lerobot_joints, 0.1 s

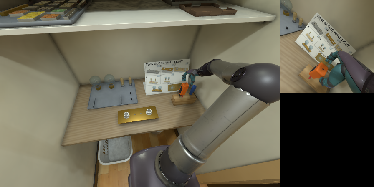R joints 60 33 26 85 21 42 -63, 537 -293 1080, -1 2 -100, 99 17 -1, 57, tips 16 11 124, 23 83 125, 6 82 125, -10 41 61, -21 39 57. Torso joints 730. Base. Camera 19 140 1613, 65 -10 -75, -15 -99 0
{"j1.pos": 59.7, "j2.pos": 33.4, "j3.pos": 25.8, "j4.pos": 85.3, "j5.pos": 21.4, "j6.pos": 42.2, "j7.pos": -63.4, "grip.pos": 59, "thumb_x.pos": 16.5, "thumb_y.pos": 10.6, "thumb_z.pos": 124.4, "index_x.pos": 23.2, "index_y.pos": 83.0, "index_z.pos": 125.5, "middle_x.pos": 6.4, "middle_y.pos": 82.1, "middle_z.pos": 125.2, "ring_x.pos": -9.9, "ring_y.pos": 41.0, "ring_z.pos": 61.4, "little_x.pos": -21.4, "little_y.pos": 39.4, "little_z.pos": 57.0, "t1.pos": 730.2, "forward.pos": 0.0, "left.pos": 0.0, "turn_left.pos": 0.0}

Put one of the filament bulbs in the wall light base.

{"j1.pos": 59.4, "j2.pos": 30.0, "j3.pos": 27.0, "j4.pos": 85.8, "j5.pos": 23.0, "j6.pos": 42.9, "j7.pos": -61.9, "grip.pos": 58, "thumb_x.pos": 15.9, "thumb_y.pos": 10.8, "thumb_z.pos": 124.4, "index_x.pos": 23.2, "index_y.pos": 81.9, "index_z.pos": 125.5, "middle_x.pos": 5.6, "middle_y.pos": 82.7, "middle_z.pos": 125.1, "ring_x.pos": -9.9, "ring_y.pos": 42.1, "ring_z.pos": 64.4, "little_x.pos": -20.7, "little_y.pos": 39.5, "little_z.pos": 58.6, "t1.pos": 730.1, "forward.pos": 0.0, "left.pos": 0.0, "turn_left.pos": 0.0}
